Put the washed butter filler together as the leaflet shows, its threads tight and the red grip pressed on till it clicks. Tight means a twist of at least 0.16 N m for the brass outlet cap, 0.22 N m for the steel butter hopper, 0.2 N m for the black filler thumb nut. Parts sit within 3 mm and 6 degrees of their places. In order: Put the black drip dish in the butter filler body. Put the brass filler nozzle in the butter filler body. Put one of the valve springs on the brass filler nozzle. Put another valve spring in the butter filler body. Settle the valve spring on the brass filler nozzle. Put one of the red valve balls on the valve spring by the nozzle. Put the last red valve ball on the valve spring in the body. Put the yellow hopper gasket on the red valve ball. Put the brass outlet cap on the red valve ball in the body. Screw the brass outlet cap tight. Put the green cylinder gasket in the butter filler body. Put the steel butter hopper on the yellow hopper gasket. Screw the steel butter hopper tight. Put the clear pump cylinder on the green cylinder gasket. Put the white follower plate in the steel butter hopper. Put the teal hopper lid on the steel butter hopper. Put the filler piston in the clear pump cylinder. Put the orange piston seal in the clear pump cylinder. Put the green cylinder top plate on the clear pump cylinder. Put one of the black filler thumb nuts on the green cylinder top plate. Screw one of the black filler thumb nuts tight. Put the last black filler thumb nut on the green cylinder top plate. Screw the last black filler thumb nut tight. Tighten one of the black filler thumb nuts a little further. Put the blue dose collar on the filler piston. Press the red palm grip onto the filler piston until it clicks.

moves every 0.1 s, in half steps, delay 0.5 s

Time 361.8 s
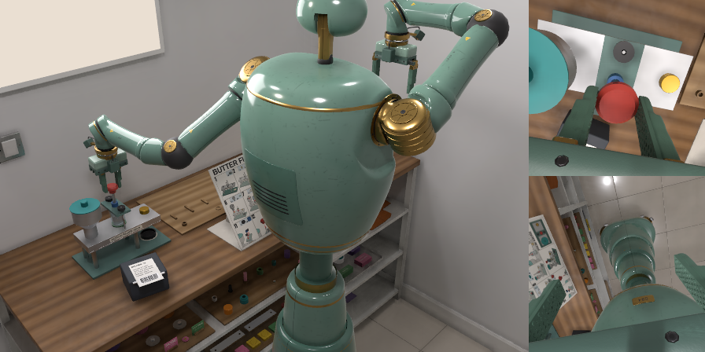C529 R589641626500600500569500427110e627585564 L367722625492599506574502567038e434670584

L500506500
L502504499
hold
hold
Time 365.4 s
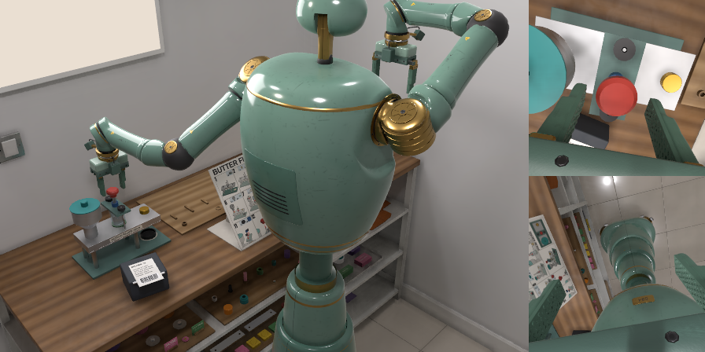C529 R588641626500600500569500427110e627585564 L369722622493600506574502568060e435670581

L537480460e526502472
L522488477498500496500
hold
hold
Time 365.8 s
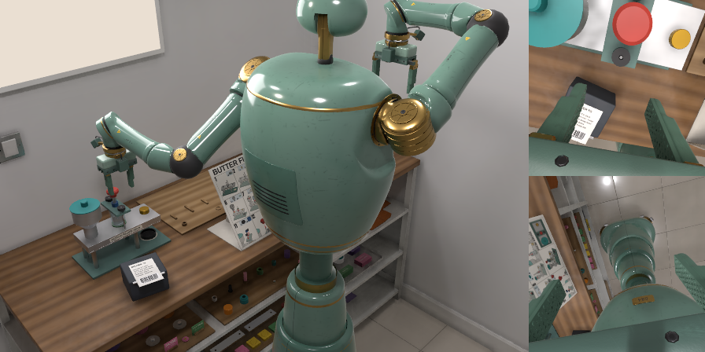C529 R589641626500600500569500427110e627585564 L383714608497600501574502568060e444670568

hold
hold
hold
hold
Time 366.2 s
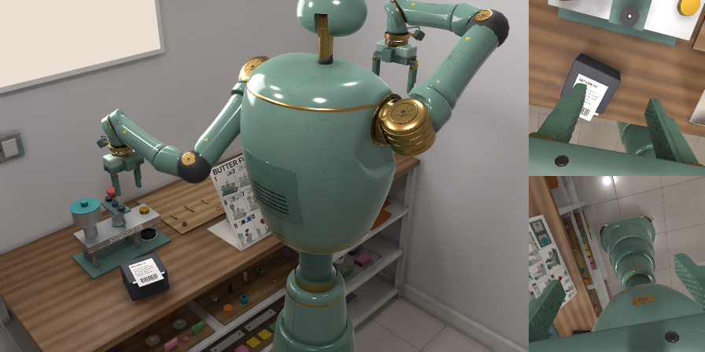C529 R589641626500600500569500427110e627585564 L388711603499600499574502568060e448671564

hold
hold
hold
hold
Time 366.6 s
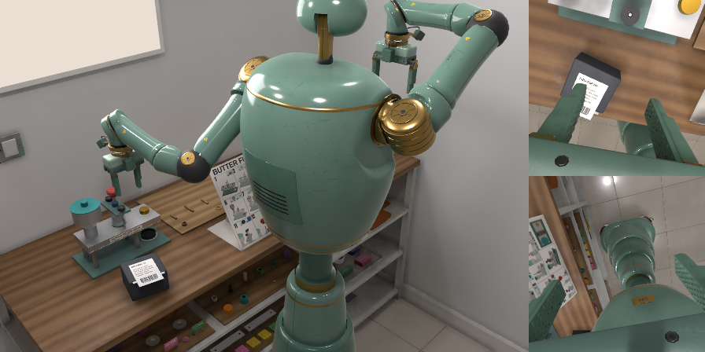C529 R589641626500600500569500427110e627585564 L388711603499600499573501568060e447670564

hold
hold
hold
hold
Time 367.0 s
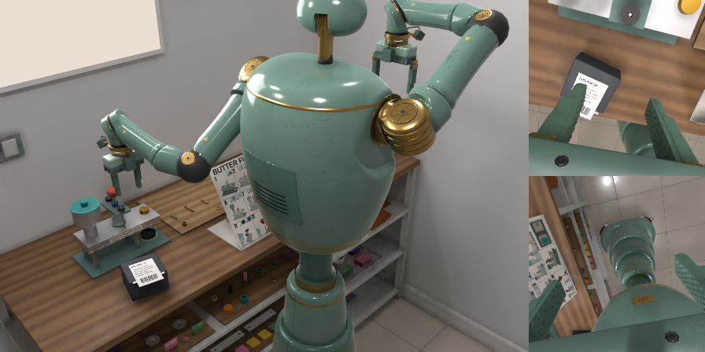C529 R589641626500600500569500427110e627585564 L388711603499600499573501568060e447670564

done
